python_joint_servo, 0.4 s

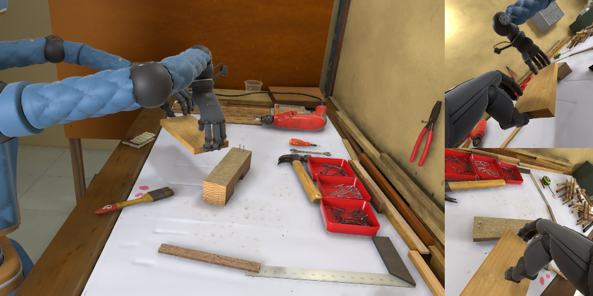R joints 123 44 -107 82 91 -104 137, 613 -348 126, 6 28 -96, -20 -94 -29, 73, tips 17 2 124, 28 92 124, 6 92 125, -17 91 121. L joints 107 8 -105 67 -17 17 112, 656 -155 127, 17 -54 -82, -23 79 -57, 41, tips 16 -17 124, 26 -75 124, 6 -75 124, -15 -76 121. Torso joints 206. Camera -58 -1086 553, 64 64 -42, 73 -68 6
right.servo_j([2.143, 0.763, -1.875, 1.434, 1.583, -1.809, 2.383])
right.gripper.move(0.073)
right.move_thumb(0.017, 0.002, 0.124)
right.move_index(0.028, 0.092, 0.124)
right.move_middle(0.006, 0.092, 0.125)
right.move_ring(-0.017, 0.091, 0.121)
left.servo_j([1.870, 0.143, -1.827, 1.167, -0.301, 0.290, 1.954])
left.gripper.move(0.041)
left.move_thumb(0.016, -0.017, 0.124)
left.move_index(0.026, -0.075, 0.124)
left.move_middle(0.006, -0.075, 0.124)
left.move_ring(-0.015, -0.076, 0.121)
torso.move(0.206)

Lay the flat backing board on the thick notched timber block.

right.servo_j([2.121, 0.804, -1.865, 1.276, 1.472, -1.697, 1.910])
right.gripper.move(0.058)
right.move_index(0.027, 0.083, 0.125)
right.move_middle(0.006, 0.084, 0.124)
right.move_ring(-0.017, 0.088, 0.121)
left.servo_j([2.064, -0.048, -2.075, 1.311, -0.124, -0.172, 2.175])
left.gripper.move(0.027)
left.move_thumb(0.022, -0.034, 0.121)
left.move_middle(0.006, -0.074, 0.124)
left.move_ring(-0.016, -0.076, 0.121)
